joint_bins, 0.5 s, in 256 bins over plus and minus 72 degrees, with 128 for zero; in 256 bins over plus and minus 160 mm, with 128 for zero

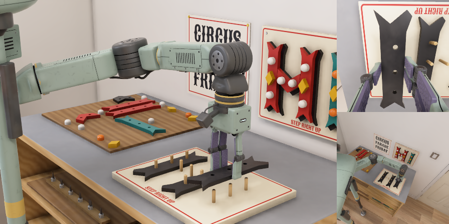R joints 49 101 86 71 81 97 86, 274 -613 90, 0 0 -100, 46 89 0, 44. Torso joints 615. Base. Camera -750 -964 556, 86 42 -30, 43 -90 -1

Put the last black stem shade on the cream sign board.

131 127 129 126 129 128 129 75 128 128 128 128
